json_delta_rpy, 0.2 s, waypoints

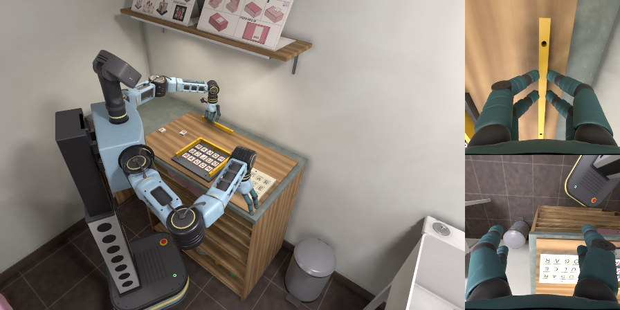R 393 -343 163, 0 0 -100, -50 86 0, 112, tips 19 -66 131, 19 66 131, -19 66 131, -19 -66 131. L 587 379 53, 0 0 -100, 89 46 0, 6, tips 19 12 130, 19 -11 131, -19 -11 131, -19 11 131. Base. Camera 26 -937 967, 37 68 -64, 90 -44 5

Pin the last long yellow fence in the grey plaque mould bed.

{"right": {"position": {"x": -0.2, "y": -0.6, "z": -0.1}, "thumb": {"thumb_x": 0.0, "thumb_y": 0.1, "thumb_z": 0.1}, "index": {"index_x": 0.0, "index_y": -0.3, "index_z": 0.1}, "middle": {"middle_x": 0.0, "middle_y": -0.3, "middle_z": 0.1}, "ring": {"ring_x": 0.0, "ring_y": 0.2, "ring_z": 0.1}}, "left": {"position": {"x": -51.6, "y": -55.7, "z": 56.9}, "rotation": {"roll": 0.1, "pitch": -0.2, "yaw": 0.0}, "grip": 0.00, "thumb": {"thumb_x": 0.0, "thumb_y": -15.4, "thumb_z": -7.5}, "index": {"index_x": 0.0, "index_y": 26.5, "index_z": -15.5}, "middle": {"middle_x": 0.0, "middle_y": 26.5, "middle_z": -16.0}, "ring": {"ring_x": 0.0, "ring_y": -26.9, "ring_z": -16.0}}, "base": {"forward": 0.1, "left": -0.4, "turn_left": 0.0}}
